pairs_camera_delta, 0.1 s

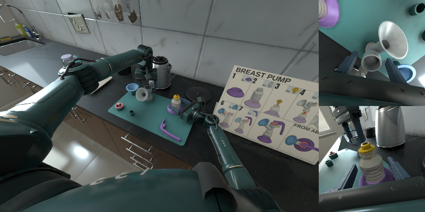R 92 -16 675, -67 -44 60, 74 -48 47, 76. L -64 -99 711, 1 68 73, -100 0 2, 71. Base. Head 19 46. Camera 528, 0 -70 -72

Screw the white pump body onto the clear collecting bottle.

R: position x=+0 y=+1 z=-1 grip=-40 | L: position x=+0 y=+0 z=+0 rotation rx=+0.0 ry=-0.3 rz=-0.4 grip=-40 | base forward=+0 left=+0 turn_left=+0.0
